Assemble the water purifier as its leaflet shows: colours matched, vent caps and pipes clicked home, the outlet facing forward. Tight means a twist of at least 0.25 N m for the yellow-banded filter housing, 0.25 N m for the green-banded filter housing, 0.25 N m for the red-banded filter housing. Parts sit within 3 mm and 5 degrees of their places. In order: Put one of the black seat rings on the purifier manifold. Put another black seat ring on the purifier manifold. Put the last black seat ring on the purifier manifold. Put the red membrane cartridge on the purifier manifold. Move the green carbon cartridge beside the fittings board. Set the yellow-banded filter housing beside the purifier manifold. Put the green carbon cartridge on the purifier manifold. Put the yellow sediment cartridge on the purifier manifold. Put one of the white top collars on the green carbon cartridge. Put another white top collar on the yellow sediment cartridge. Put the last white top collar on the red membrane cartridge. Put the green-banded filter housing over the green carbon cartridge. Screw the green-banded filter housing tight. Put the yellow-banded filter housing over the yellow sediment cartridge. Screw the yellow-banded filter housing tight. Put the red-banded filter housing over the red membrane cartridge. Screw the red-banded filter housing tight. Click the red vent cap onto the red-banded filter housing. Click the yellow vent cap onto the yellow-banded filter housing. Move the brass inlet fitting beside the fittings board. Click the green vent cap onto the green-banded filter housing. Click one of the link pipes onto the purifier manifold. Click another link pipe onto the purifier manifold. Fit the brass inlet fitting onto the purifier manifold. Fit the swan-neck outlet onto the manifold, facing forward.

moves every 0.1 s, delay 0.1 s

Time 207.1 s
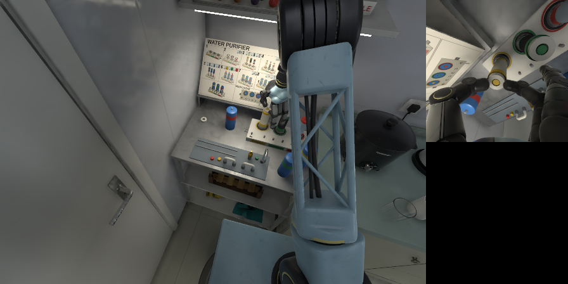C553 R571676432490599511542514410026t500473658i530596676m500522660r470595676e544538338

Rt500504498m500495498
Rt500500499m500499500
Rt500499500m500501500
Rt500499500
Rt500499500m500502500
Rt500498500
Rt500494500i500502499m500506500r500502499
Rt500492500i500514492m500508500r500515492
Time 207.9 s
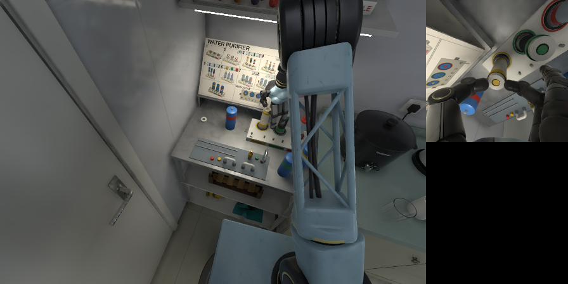C553 R571676432490599511542514410029t500472658i530596676m500524660r470595676e544538338

Rt500495500i500517491r500517491
Ri500521487r500516490
Ri500516489m500501500r500515489
Ri500511491r500513490
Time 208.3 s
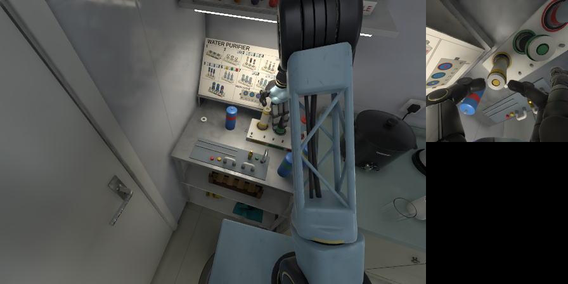C553 R571676432490599511542514410042t500466658i530615665m500532660r470612666e544538338

R500496500i500507494
R500488500
R496485499
R490489499r500501499
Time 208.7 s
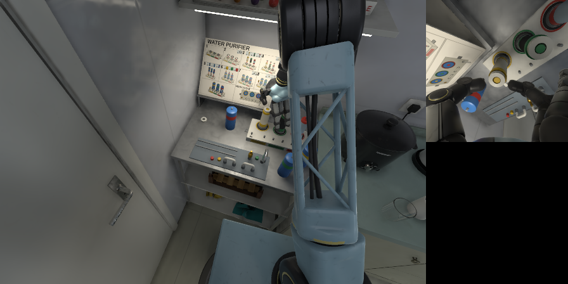C553 R571673432490599511542514410043t500466658i530624657m500532660r470624658e544537337

R480496498499499499500
R467500497499498499500
R455502495499498498500
R450503495498497498500
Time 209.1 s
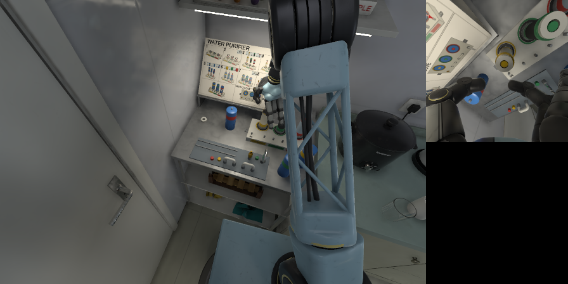C553 R560671431491599510544513411043t500466658i530624657m500532660r470624657e539535335

R447504497498497498500
R447505499498497498500
R447505503498497498500
R447506508498497498500
